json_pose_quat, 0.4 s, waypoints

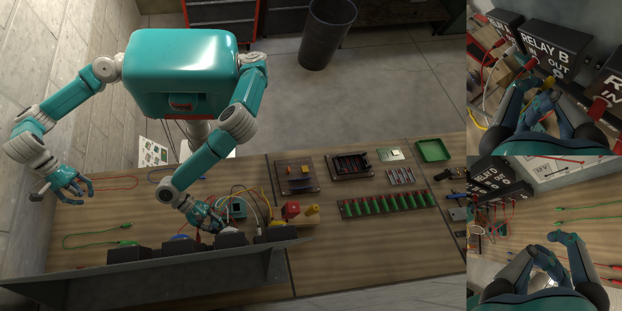R 517 -277 1107, 43 42 -80, -57 -56 -60, 0, tips 0 22 80, 15 0 123, 0 -8 98, -15 0 123. L 606 149 1042, 49 71 -50, 84 -24 49, 0, tips 0 -22 80, 12 0 123, 0 7 98, -10 0 122. Base. Camera 712 187 1860, -42 1 -91, 0 100 1
{"right": {"position": [0.517, -0.277, 1.107], "rotation": [0.290, -0.875, 0.369, -0.123], "gripper": 0.000, "thumb": [0.000, 0.022, 0.080], "index": [0.015, 0.000, 0.123], "middle": [0.000, -0.008, 0.098], "ring": [-0.015, 0.000, 0.123]}, "left": {"position": [0.606, 0.149, 1.042], "rotation": [0.092, -0.614, -0.611, -0.491], "gripper": 0.000, "thumb": [0.000, -0.022, 0.080], "index": [0.012, 0.000, 0.123], "middle": [0.000, 0.007, 0.098], "ring": [-0.010, 0.000, 0.122]}, "base": [0.000, 0.000, 0.000]}

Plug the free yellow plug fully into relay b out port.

{"right": {"thumb": [0.000, 0.024, 0.085], "middle": [0.000, -0.017, 0.087]}, "left": {"position": [0.611, 0.150, 1.043], "rotation": [0.093, -0.616, -0.610, -0.489], "thumb": [0.000, -0.023, 0.085], "index": [-0.003, 0.000, 0.116], "middle": [0.000, 0.016, 0.087], "ring": [0.006, 0.000, 0.112]}}
